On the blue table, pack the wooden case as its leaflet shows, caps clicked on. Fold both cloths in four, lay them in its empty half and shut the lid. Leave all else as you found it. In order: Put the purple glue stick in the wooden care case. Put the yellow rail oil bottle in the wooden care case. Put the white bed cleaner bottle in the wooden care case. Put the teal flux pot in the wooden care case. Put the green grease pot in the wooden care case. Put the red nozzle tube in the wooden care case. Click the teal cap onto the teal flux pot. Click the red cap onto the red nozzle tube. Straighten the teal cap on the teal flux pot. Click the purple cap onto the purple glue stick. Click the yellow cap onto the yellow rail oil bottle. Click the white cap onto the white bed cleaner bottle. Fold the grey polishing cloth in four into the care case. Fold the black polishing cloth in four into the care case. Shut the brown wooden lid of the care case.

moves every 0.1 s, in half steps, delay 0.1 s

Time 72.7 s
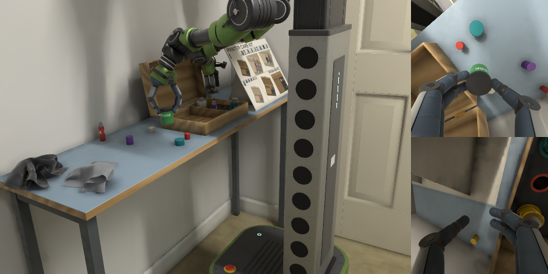C519 R505591667524591535475541412035t500473645i512526646m488526647e564509622 L460586569500600500405500468036t500527645i512474646m488474647e528507509

R501496550475470519500 L587492574
R493482546469472519500 L592498578
R486476544466476518500 L594500579502498499500
R477476543463480518500 L592500581
R469482542462482516500 L592500581
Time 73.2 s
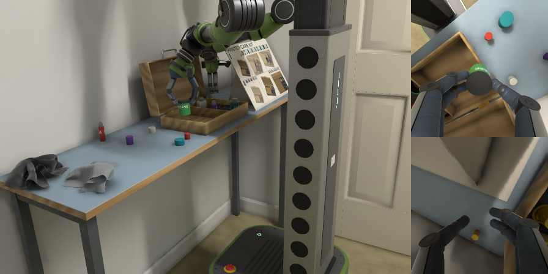C519 R504592677508597523488523404035t500473645i512526646m488526647e573510621 L475583583499600500405499468036t500527645i512474646m488474647e520508510

R460492540461484518500 L592500581
R449508539462486519500 L592500581
R442520539462486519500 L592500578
R438532535465488520500 L592498578
R440534531471490518500 L592498578
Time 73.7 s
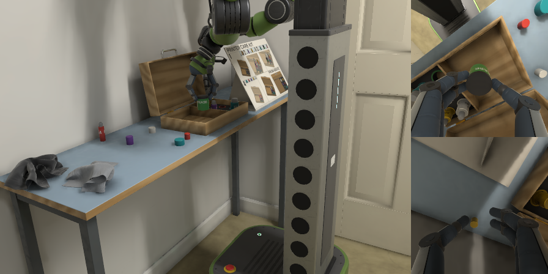C519 R496591684495600497497497400035t500473645i512526646m488526647e567509624 L493584599499600500406499467036t500527645i512474646m488474647e514509520

R450532523475494514500 L592498578
R461526515483496511500 L590502577499498498500
R476516508 L576514563
L555526546
L534536524
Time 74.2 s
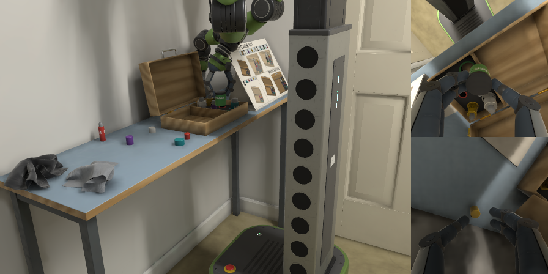C519 R486597689487597481503481402035t500473645i512526646m488526647e557507633 L509584614499600500406499467036t500527645i512474646m488474647e515509536

L516538511502500499500
L507530502
R500498497500500500500 L502520499
hold
hold
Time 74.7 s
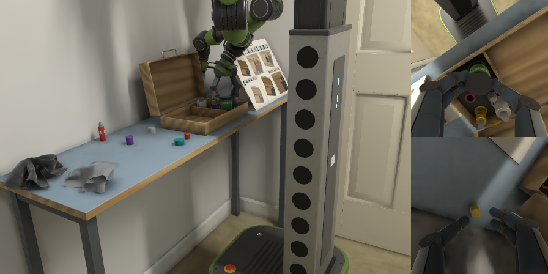C519 R485598689487597480503480402035t500473645i512526646m488526647e556507634 L514590617500600500406500466036t500527645i512474646m488474647e516508542

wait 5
L500498497
hold
hold
L502502499
L504504499
L504510499
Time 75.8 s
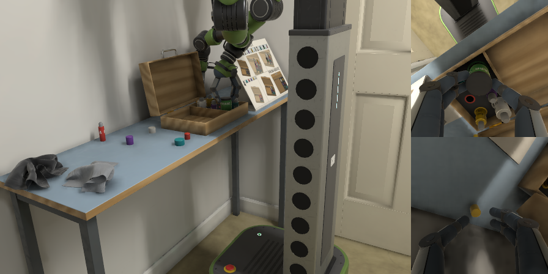C519 R485598689487597480503480402035t500473645i512526646m488526647e556507634 L514591617500600500406500466036t500527645i512474646m488474647e516508542

L502512499
L502516499
L500518497
L500520497
L500520497
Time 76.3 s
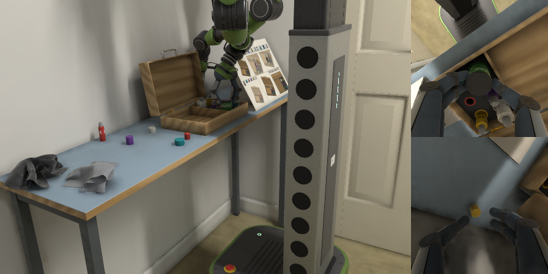C519 R485598689487597480503480402035t500473645i512526646m488526647e556507634 L514594617500600500406500466036t500527645i512474646m488474647e516508543

L500518497
L502514499
L502510499
L502508499
hold
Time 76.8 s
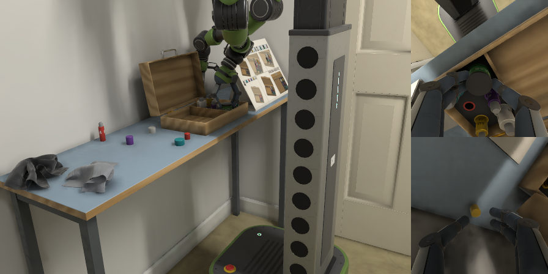C519 R485598689487597480503480402035t500473645i512526646m488526647e556507634 L514597617500600500406500466036t500527645i512474646m488474647e517508545

hold
hold
hold
Lt500493498i500505499m500505499
Lt500501500i500501500m500501500
Lt500502500i500499500m500499500
